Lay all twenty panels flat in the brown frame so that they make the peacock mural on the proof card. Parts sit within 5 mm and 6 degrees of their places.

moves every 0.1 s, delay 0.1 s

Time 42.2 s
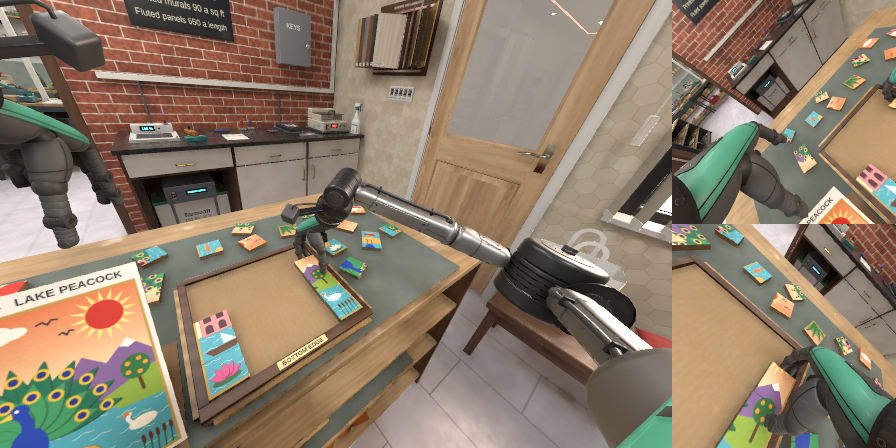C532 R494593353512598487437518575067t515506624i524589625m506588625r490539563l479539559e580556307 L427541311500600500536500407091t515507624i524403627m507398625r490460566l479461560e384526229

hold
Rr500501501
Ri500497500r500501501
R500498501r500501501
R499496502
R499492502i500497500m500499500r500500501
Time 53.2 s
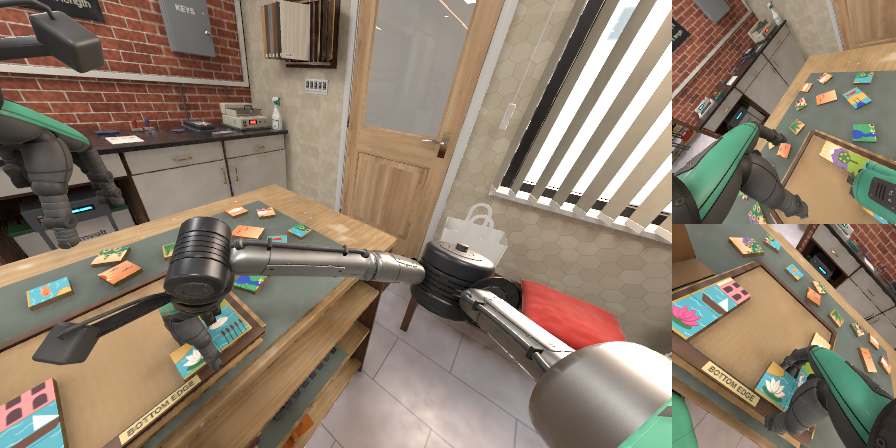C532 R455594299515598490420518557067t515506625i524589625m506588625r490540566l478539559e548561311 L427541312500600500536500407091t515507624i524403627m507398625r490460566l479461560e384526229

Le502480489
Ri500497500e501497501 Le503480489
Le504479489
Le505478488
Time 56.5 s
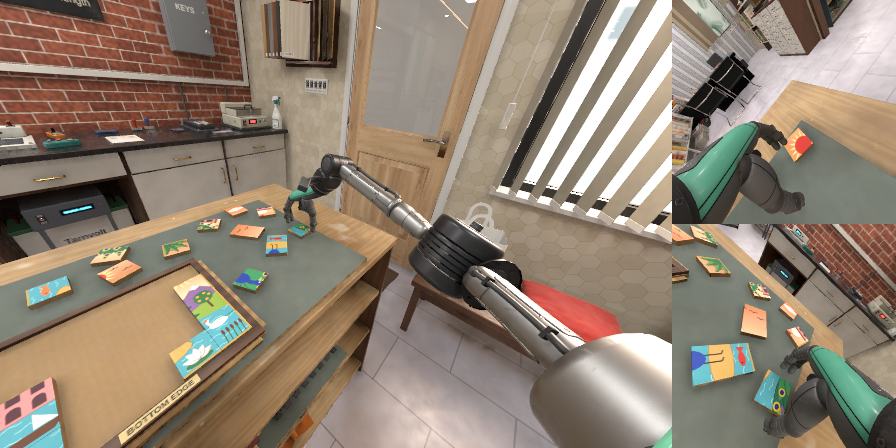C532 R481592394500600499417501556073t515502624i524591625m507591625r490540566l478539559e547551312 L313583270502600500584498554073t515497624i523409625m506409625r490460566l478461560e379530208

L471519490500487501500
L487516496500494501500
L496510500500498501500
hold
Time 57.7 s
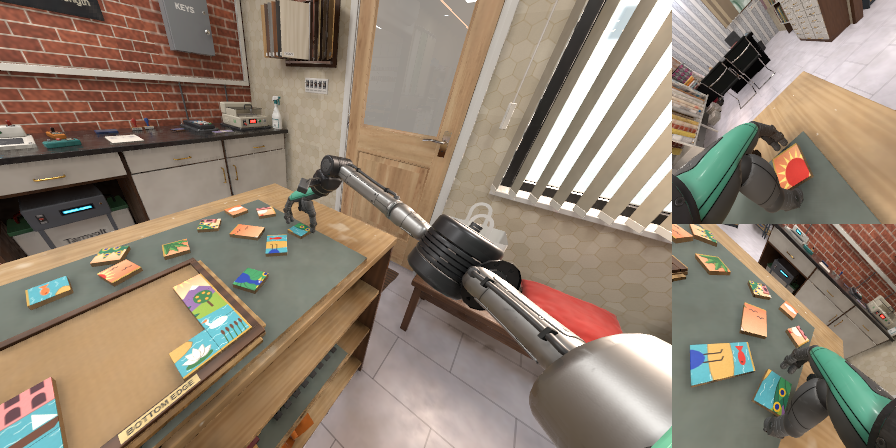C532 R481592394500600499417500556073t515502624i524591625m507591625r490540566l478539559e547552312 L302596266501600501574499567063t516490624i523412625m506412625r490460565l479461559e380537222

Lt499503500i500501500m500501500r500500501l500500501
L500499500m500501500
hold
L500500500t500496500i500503500m500503500
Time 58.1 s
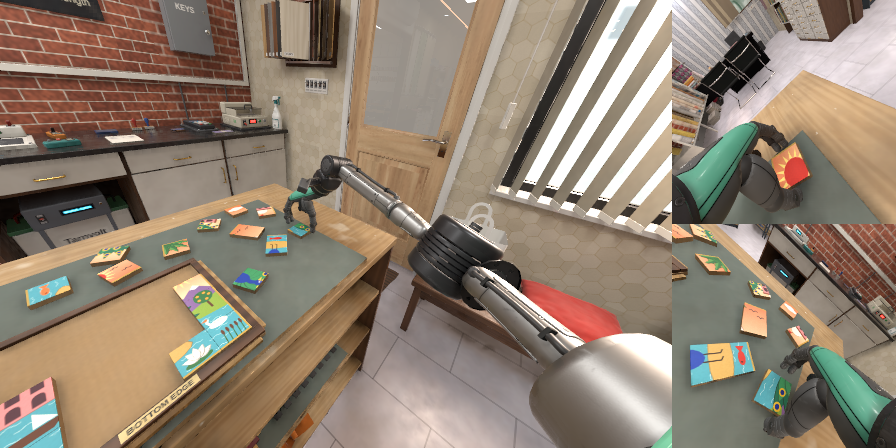C532 R481592394500600499417500556073t515502624i524591625m507591625r490540566l478539559e547552312 L302596266501600501574499567064t515492624i523413625m506413625r490460566l479461559e380537222

Lt500490500i500508500m500508500
L500500500t500499500i500504500m500505500
Lt500495500i500503500r500500499l500500499
L500499500t501493500i500503500m500502500r500500497l500500497
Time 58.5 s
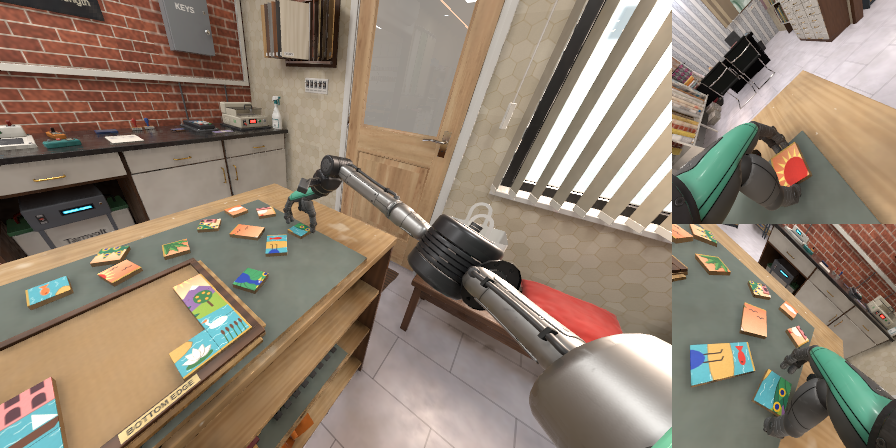C532 R481592394500600499417500556073t515502624i524591625m507591625r490540566l478539559e547552312 L302596266501600501574499567055t515488624i523418625m506418625r490460566l479461559e380537222

L501493500t501491500m500503500
L502486501500502500500i500504500m500504500r500500497
L508480505501511500500t500493499i500505500m500505499r500500497l501499498
L517479510500523499500l501499498
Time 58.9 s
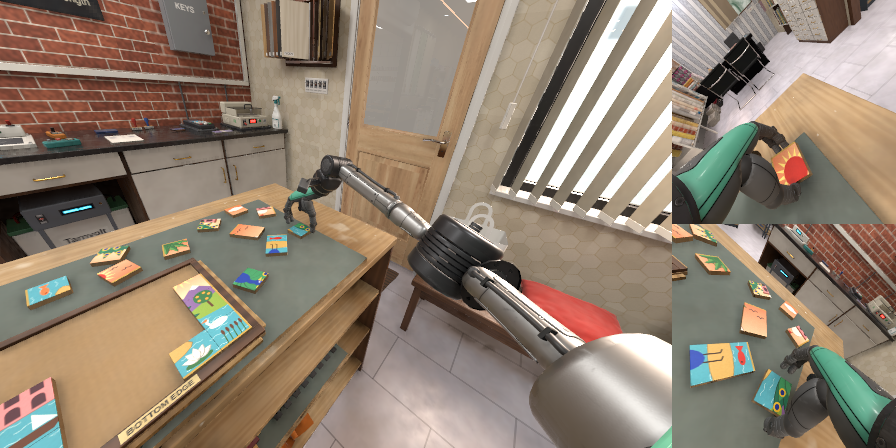C532 R481592394500600499417500556073t515502624i524591625m507591625r490540566l478539559e547552312 L303591267501600501578499562052t515485625i524419626m506418625r490460562l479460556e380534218

L526484515500534499500r500500497l501499498e494491455
L532491519500541500500t500492499r500500497l500500498e496498454
L536497521500545499500
L536499522500546499500r500499498l500500498
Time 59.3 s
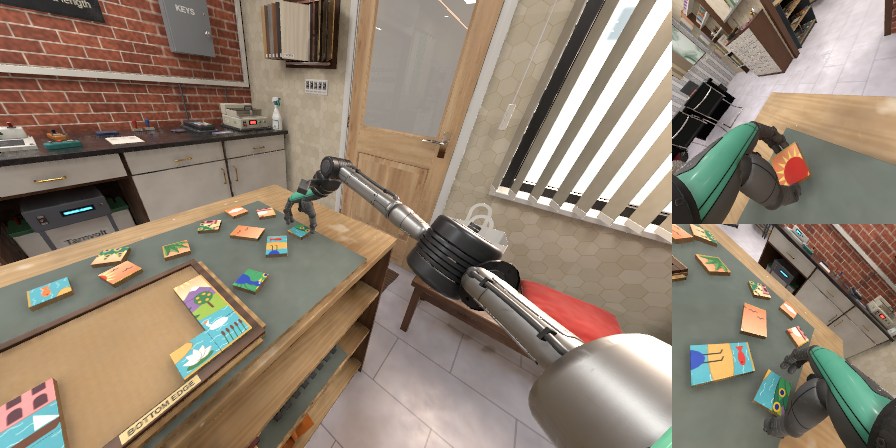C532 R481593395500600499417500556073t515502624i524591625m507591625r490540566l478539559e546552313 L316587275501600500599499510051t515486624i524419626m507419625r490460559l479460553e378534200

L536500522501546499500
L535500522501546499500
L535500522500546499500r499499499l500499499
L535500522500546499500
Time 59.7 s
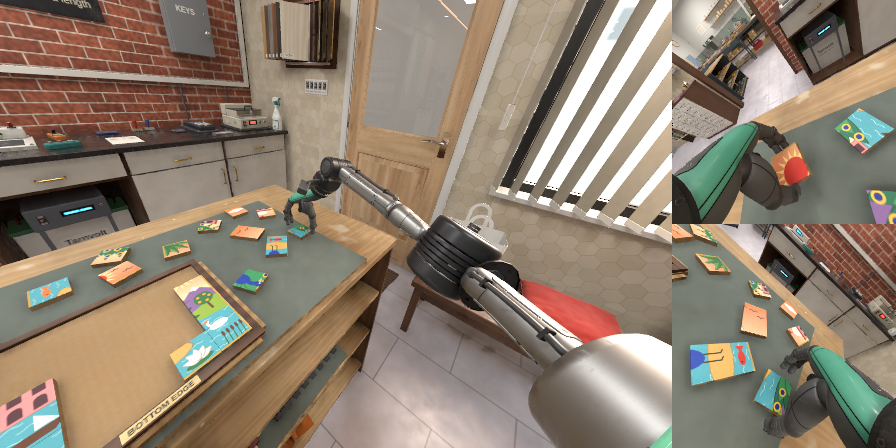C532 R481593395500600499417500556073t515502624i524591625m507591625r490540566l478539559e546552313 L331587284501600499584499446051t515486624i524419626m507419625r490459557l479459552e378538189

L535501521500546499500
L535500522501546499500
L536501522501546499500
L537500523501545499500e497493516
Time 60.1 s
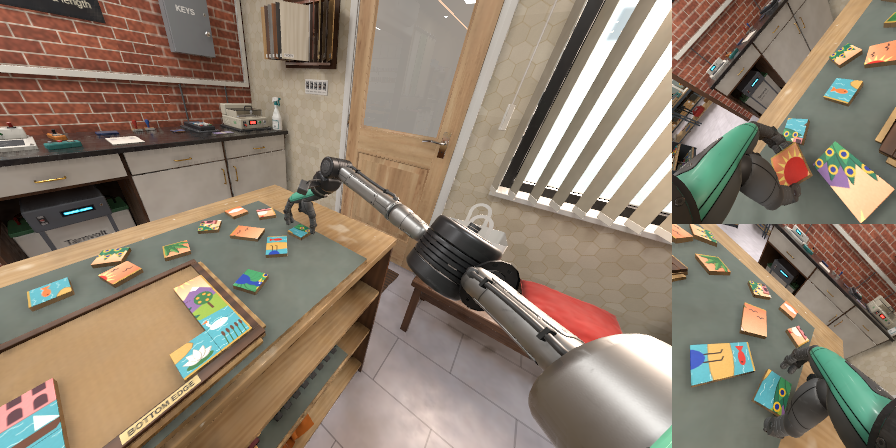C532 R481593395500600499417500556073t515502624i524591625m507591625r490540566l478539559e546552313 L346587293499600499532499405051t515486624i524419626m507419625r490458557l478459552e378539190

L541500526500543499500e497490524
L545499529500540499500e497488531
L550500531500535499500e499490534
L554499534501529499500e501490536
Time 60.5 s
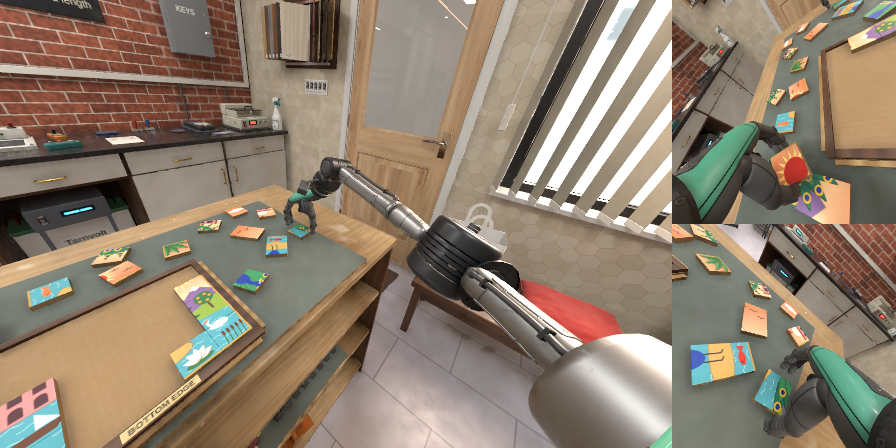C532 R481593394500600499417500556073t515502624i524591625m507591625r490540566l478539559e547552312 L365587304499600499474499403051t515486624i524419626m507419625r490458557l478459552e378534201

L556499535501522499500
L557499534500516499500
L557501534500512499500
L557500535500509499500e509494537
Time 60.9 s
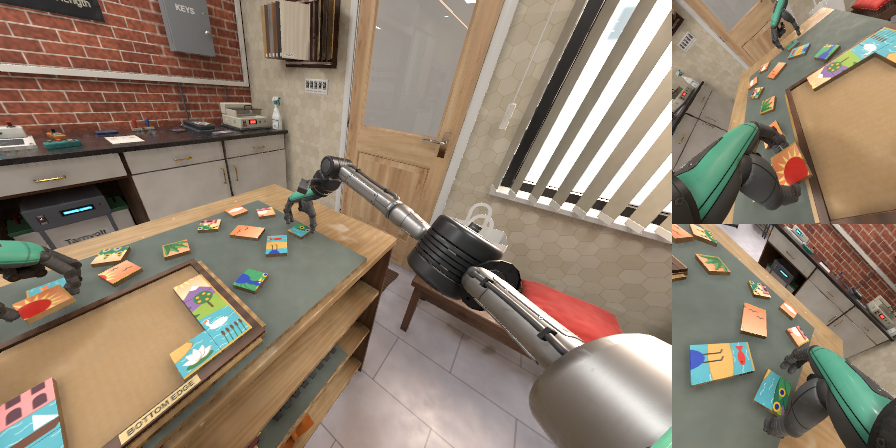C532 R481593395500600499417500556073t515502624i524591625m507591625r490540566l478539559e546552313 L389587319499600499449499414051t515486624i524419626m507419625r490458557l478459552e380531217

L556500535500508499500e512493538
L555500534501508500500e515492539
L551502531501507500500
L544503526501506500500
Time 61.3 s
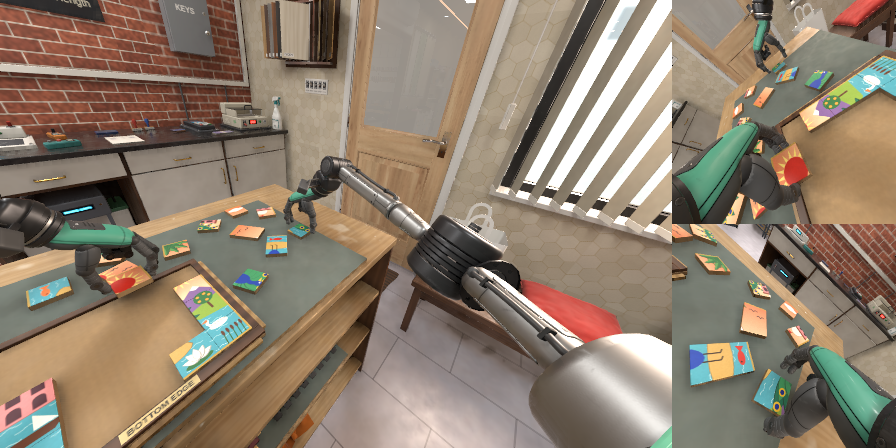C532 R481593395500600499417500556073t515502624i524591625m507591625r490540566l478539559e546552312 L412588333499600499440499420051t515486624i524419626m507419625r490458557l478459552e386529233

L530506517500504500500
L516506509
L506504504
L501501501501500499500
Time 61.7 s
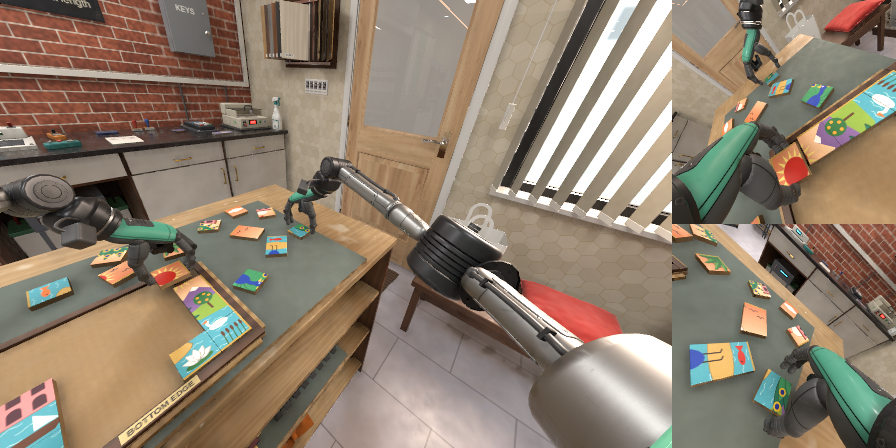C532 R481593395500600499417500556073t515502624i524591625m507591625r490540566l478539559e546552312 L421590338499600499437499423051t515486624i524419626m507419625r490458557l478459552e389530239

hold
hold
hold
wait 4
L498501499
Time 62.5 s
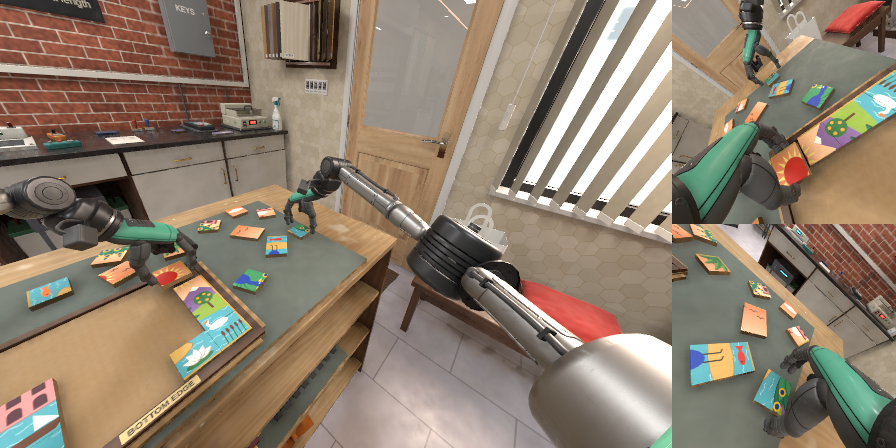C532 R481593395500600499417500556073t515502624i524591625m507591625r490540566l478539559e546552312 L421590338500600500437500423051t515486624i524419626m507419625r490458557l478459552e389530240

L497503498
L498506498
L499508499
L500508499e500501500
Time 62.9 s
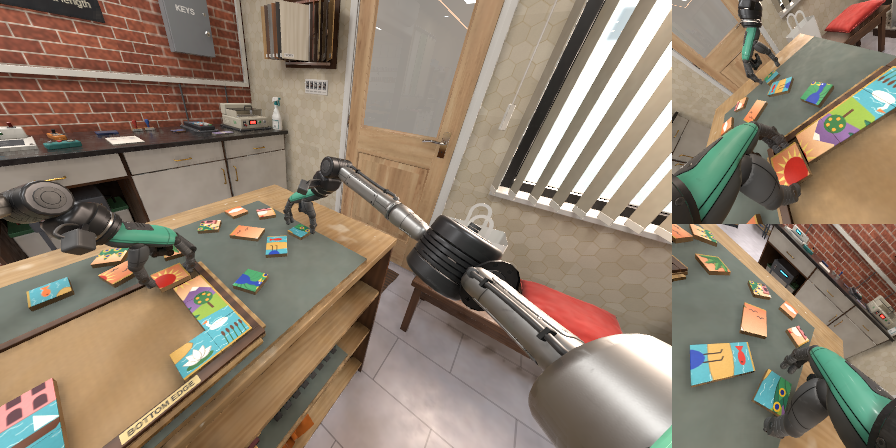C532 R481593395500600499417500556073t515502624i524591625m507591625r490540566l478539559e546552312 L420592338500600500437500423051t515486624i524419626m507419625r490458557l478459552e389532239

L500506500e501499501
L501504500
hold
L500501499
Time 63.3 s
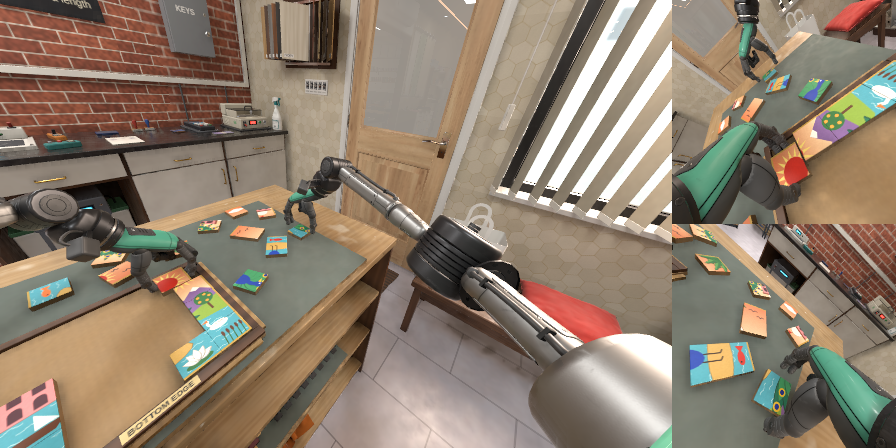C532 R481593395500600499417500556073t515502624i524591625m507591625r490540566l478539559e546552313 L420594338500600500437500423052t515486624i524419626m507419625r490458557l478459552e389532240

Lt502492500m500504500r500499499
hold
hold
Rt500501500 Lt500496500i500502500m500502500
Rt501506500i500498500m500497500r500500499 L501501499501501500500t499500500i499500500m500500499r500501500
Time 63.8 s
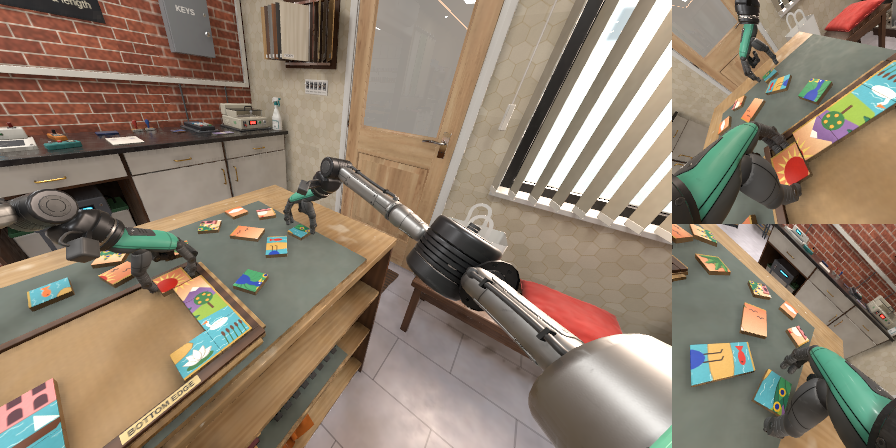C532 R481593395500600499417500556073t515502624i524591625m507591625r490540566l478539559e546552313 L420594338500600500437500423052t516486625i524419626m507419625r490457556l478459551e389532240

Rt500503500m500498500r500500501 L501500500t499501500i500499500m500499500
Rt500503500i500499500r500500501 L501499500502500498500t500502500i500498500m500498500
Rt500507500i500496500m500496500r500500499l500501499 L500497500506500495500t500502500i500497500m500497500
Rt500502500i500499500m500499500r500500499l500501500 L500495499510500492500t500503500i500497500m500497500
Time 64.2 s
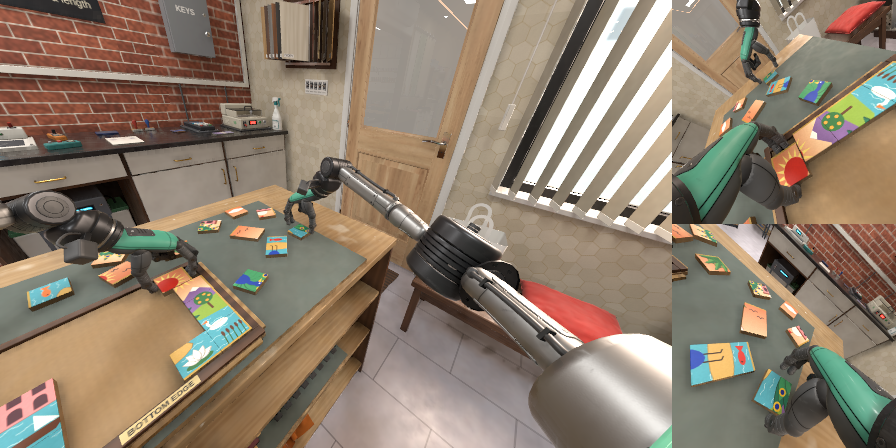C532 R481593395500600499417500556066t515507624i524588625m506589625r490540566l478539559e546552312 L421594338503600505436506423056t515488625i524417626m507417625r490458557l478459551e387533238

Rt500505500i500497500m500497500l501500499 L500496500509500493500t500506499i500496500m500496500r500501502l500501501
Rt500497500i499500500m499500500r500500501l501500501 L503498503505500496500r500501506l501503503
R499505500501500499500i500499500m500499500 L507499509502500498500t500504500l501502505
R498510500501499499500m500501500l500500501 L510499512t500501500l500500504
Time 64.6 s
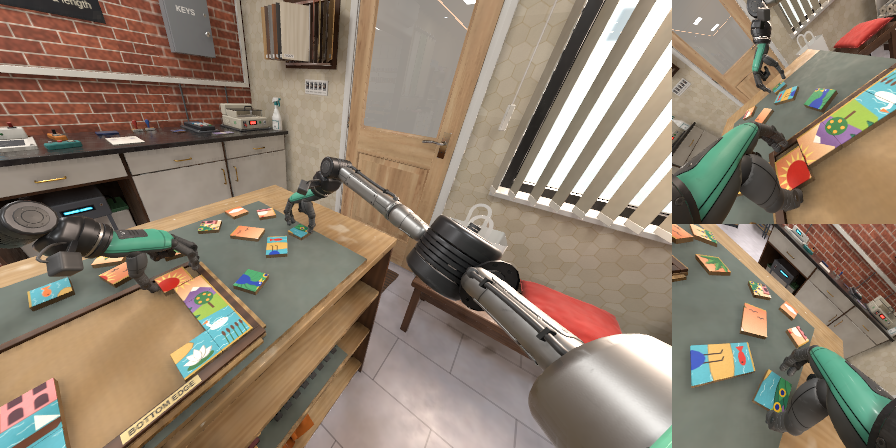C532 R481594395501600500417500556063t515508624i523587625m506587625r490540566l479539559e546552313 L422593340510599513437517424066t515494624i524413626m507413625r490460561l479461554e386536236

R498510499 L508499510r500500502l500500503
R499506500 L505500506r500500502
R500503500 Lr500500502l500500502
R500501499i500501500 Lr500500502
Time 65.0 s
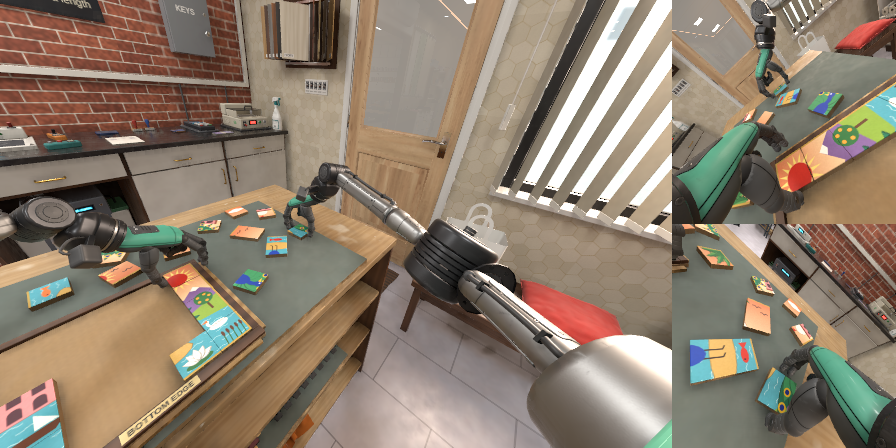C532 R480597395501600500417501556064t515507624i524586625m506587625r490540566l479539560e545553312 L424593343511599513437517424067t515496624i524413626m507413625r490460564l478461558e388536239

L501500500t500497500r500500502l501500502
Ll501500501
hold
Lt500496501
Rt500506500i500495500m500494500 L500499500t500502501i500494500m500494500
Rt500512500i500489500m500489500 L499497498t500509501i500488500m500488500
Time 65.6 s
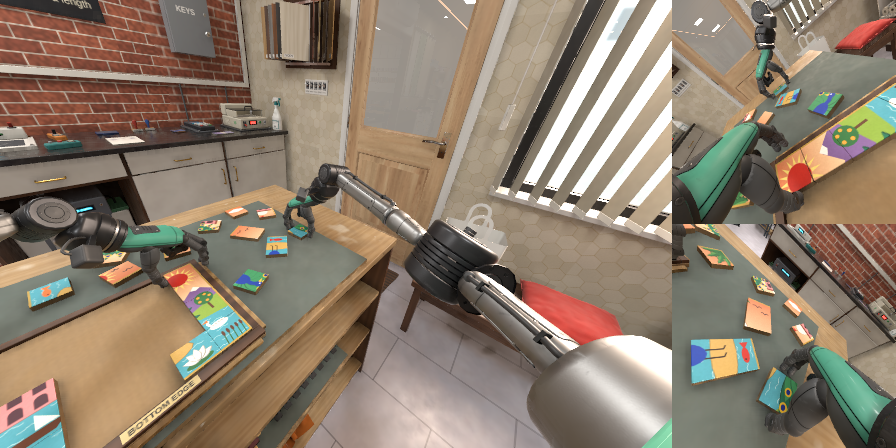C532 R480597395501600500417501556063t515508624i524586625m506586625r490540566l479539560e545554312 L425593343511599513437517424069t515496625i524412626m507412625r490460566l479461559e388536239

Rt500506500i500493500m500492500 L497494497t501516498i500485499m500484500
R500500500t500505500i500498500m500498500r500500499l500500499 L496489497500501500500i500489499m500488500
R500496500t500508499i499499499m500499499r500500497l501500497 L490487492500508500500t500507499e498497496
R500490500 L478489482499517501500i500498500
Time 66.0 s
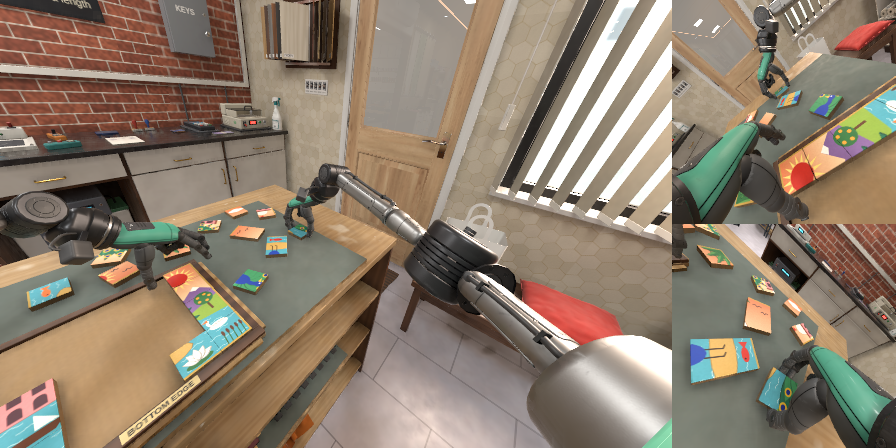C532 R480597395501600500417501556052t515513624i524581625m506581625r490540565l479539559e545553312 L422589341511599513434517427096t515511623i524396625m507396625r490459566l479461559e387535237

R497483492500497500500t501509499i500496500m500496499r500500497 L467492473498526502500
R491477480500491500500t501507499i500495500m500495499r500500497l500500497 L460495466498532502500
R484479465500484500500r500500497 L457497463498535503500
R478486453500478500500t500507500r500500497e514504500 L456498462498536503500e506501512
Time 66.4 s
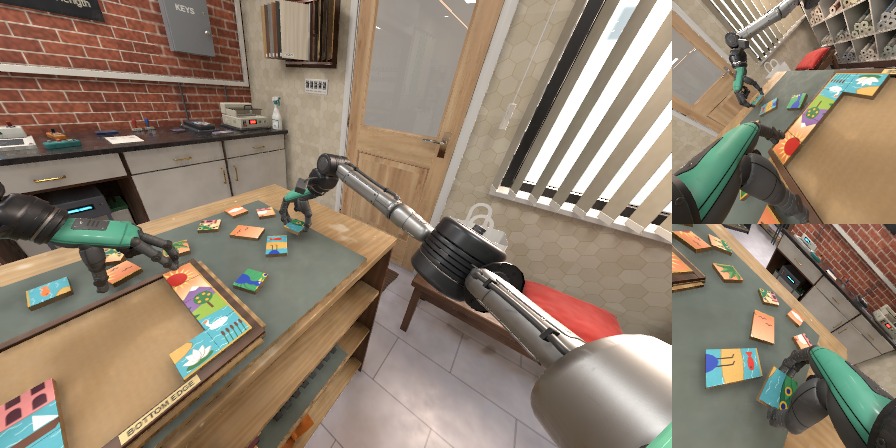C532 R477589387501600501411501545052t515514624i524581625m506581625r490540561l479539555e550553313 L406586327511599506409513461096t515511623i524396625m507396625r490459566l479461559e386539236

R475493446500474500500r500500497l501501498e511507499 L457499462498536503500e509498516
R474497443499473500500e505509499 L457500462498536504500e510498517
R473500442499473500500e499510499 L457500462498536504500
R473500442499473500500m500496500r500501498l500501499e494509498 L456499462499536504500
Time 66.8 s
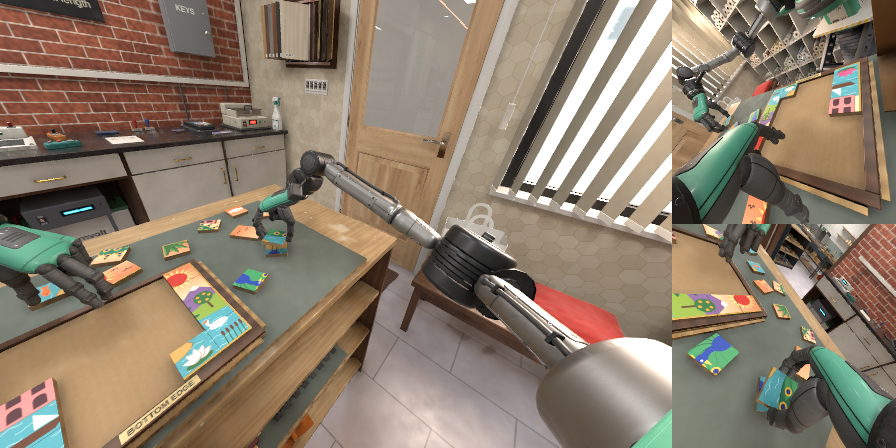C532 R466587363501600501400501509052t515514625i524581625m506581625r490540559l479540553e553556312 L388586312508600501401508512096t515511623i524396625m507396625r490459566l479461559e390538242

R476500447499475500500e491506498 L460499465500533504500e508494511
R480499456499479500500 L468500471500527504500e506486506
R484500464499483500500r499501499l500501499 L474500476499523503500e508482506
R485500465499484500500 L474501477500521503500e505481505
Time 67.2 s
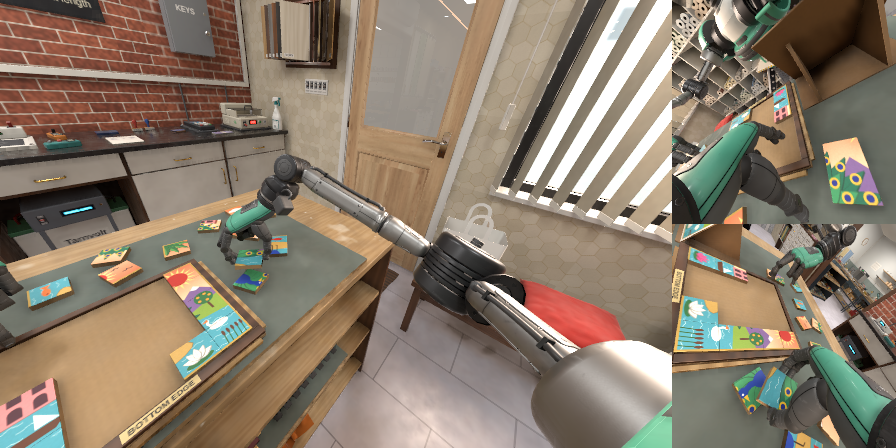C532 R457587344501600501403501477052t515514625i524581625m506581625r490541557l479541552e549558312 L373587299503600500414503551096t515511623i524396625m507396625r490459566l479461559e392533245

R480500457499480501500 L471503475501523503500e501485499
R475500448499475500500 L471507474501523502500e496494492
R473500443499473500500 L480511481500516501500e495503493
R474501443499474500500 L490514491500508501500e495508495
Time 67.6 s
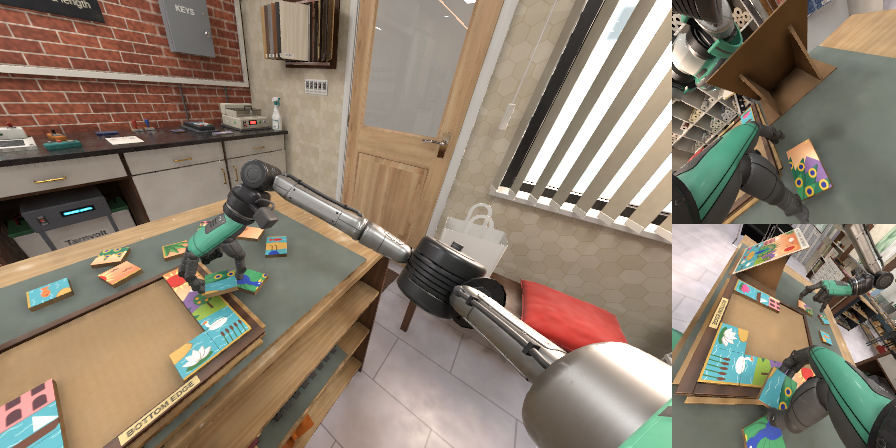C532 R449587327501600501413501450052t515514625i524581625m506581625r490542557l478542551e543560311 L363589291501600501431500573096t515511623i524396625m507396625r490460566l479461559e392530244

R476502449499477500500 L497508498
R480504457500480500500
R487506471500486501500
R494508485500493500500
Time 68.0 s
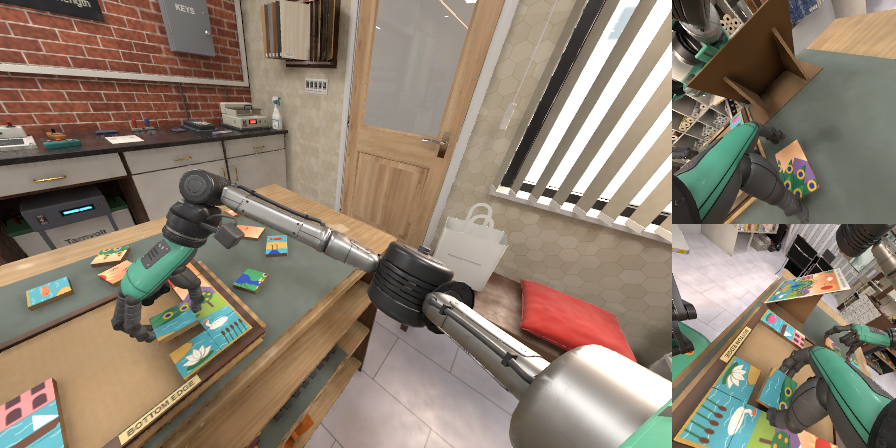C532 R439589306500600501435501424051t515514625i524581625m506581625r490542557l478542551e530561307 L362592289500600501434499575096t515511623i524396625m507396625r490460566l479461559e391531242

R498506495499498500500
hold
hold
hold
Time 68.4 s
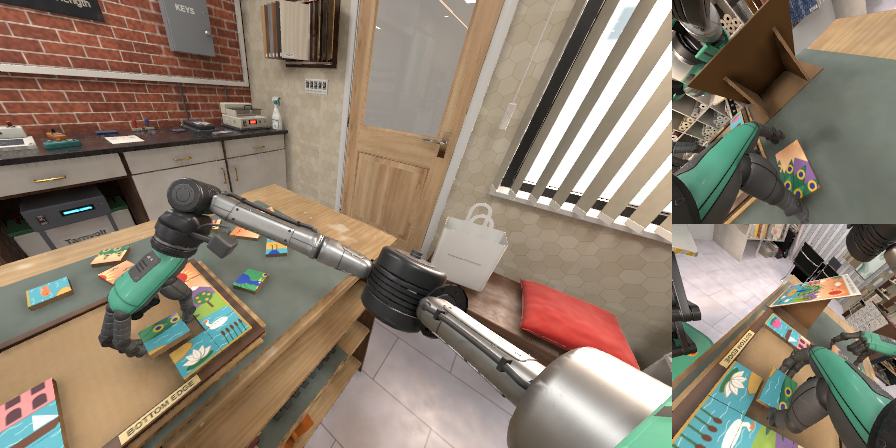C532 R438590304500600500436500423052t515514625i524581625m506581625r490542557l478542551e529562306 L362592289500600501434499575096t515511623i524396625m507396625r490460566l479461559e390531242

R500506499501500500500
R500512499502499500500
R501512499
R502507499
R502504498
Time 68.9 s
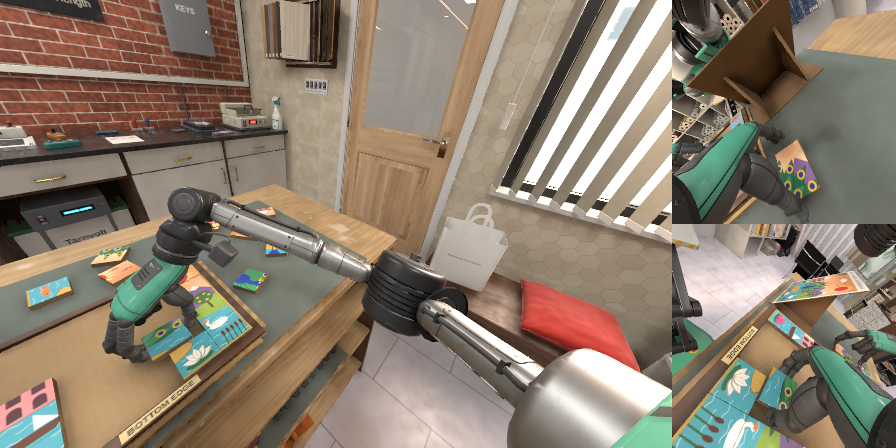C532 R438594304500600501437501422052t515514625i524581625m506581625r490542557l478542551e529563306 L362592289500600501434499575096t515511623i524396625m507396625r490460566l479461559e391531242

hold
R500501499
Rt502508499r500501500 L500500500
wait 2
Rt501506499i500498500m500497499 Lt500496501i500503501m500503500
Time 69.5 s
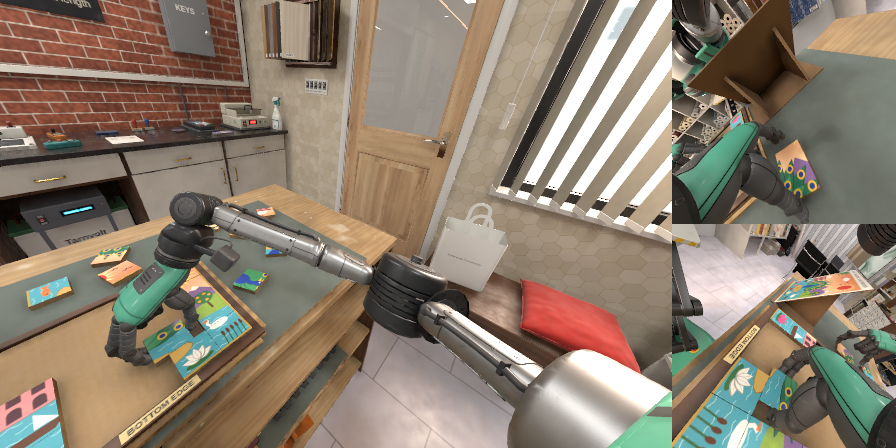C532 R439595304500600502437501422051t515514624i524580625m506581625r490542557l479542551e530564306 L362592289500600501434499575096t515511623i524396625m507396625r490460566l479461559e391531242

R501500499501500499500t500502500i500499500m500499500 Lt500494501i500502500m500501500
R501499500t500499500i500501500m500501500 Lt500490502i500503501m499504500r500500498l500500498
R501498500502501498500t500499500i500501500m500502500 Lt500499501i500499500m499500500r500501500l500500501
R501496499506504495500t500498500i500502500m500502500 Lt500497501i500498499m500503500r500500499l500500499
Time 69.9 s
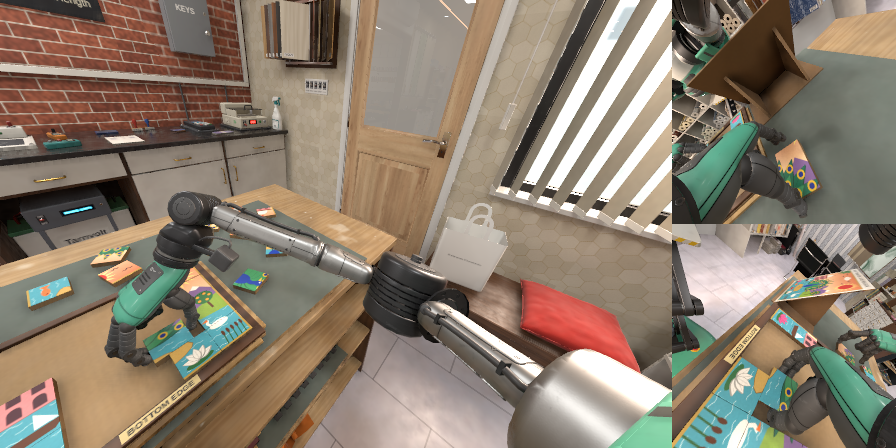C532 R439595304502600503437504423054t514512624i524582625m506582625r490542557l479542551e530563306 L362592289500600501434499575089t515503625i524400626m506399625r490460565l479461558e391531242

R501495497509507492500t500498500i500503500m500503500 Lt500504499m500501500r500500501l500500501
R502495499508506493500t500494500i500506500m500505500r500499501l500499501 Lt500501500i500498499
R504497503505503495500r500498503l500498504 L500501499t500496501i500499499m500503500r500500499l500500499
R508498507i500503500r500497504l500499503 L500506500t500494502r500500497l501500497
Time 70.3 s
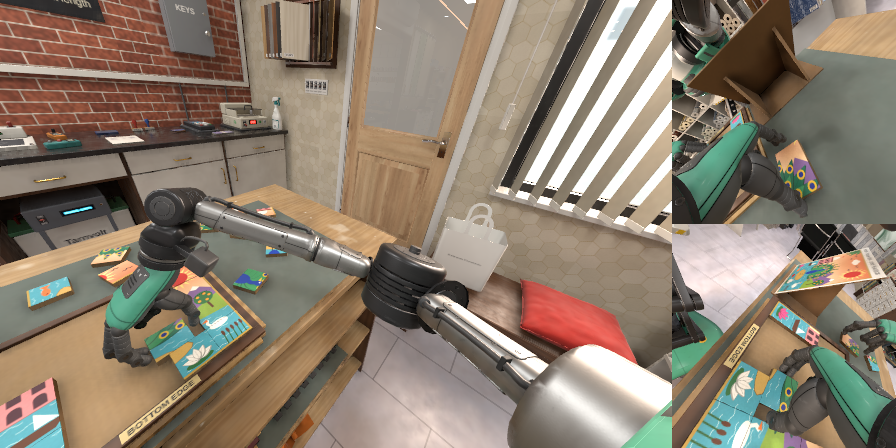C532 R440594304511599513432517428062t514509624i524586625m506586625r490542557l478541552e529560307 L362592289500600501434499575089t515505625i523402627m506400625r490460566l479461559e391531242

R511500510501500499500r500499506l501498503 L501511500t500495501m500503500e498508500
R510500509l501499504 L501512500t500505498i501494498m500497500r500500502l500500502e498509499
R507500506t501500500l501499504 L500509499t500504499i501494498r500500502l500500502e498507498
Rr500500502 L500505499t500507498m500497500r500500502e498505500
